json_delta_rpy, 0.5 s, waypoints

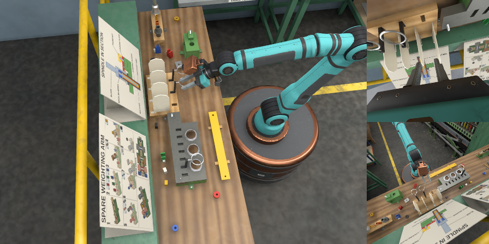R 539 -229 1008, 77 -34 -54, 40 92 0, 32. Camera 975 458 2227, -24 -38 -89, -85 53 0

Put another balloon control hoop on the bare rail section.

{"arm": {"position": {"x": -14.2, "y": -63.6, "z": -42.3}, "rotation": {"roll": -0.2, "pitch": -0.1, "yaw": -0.1}}}
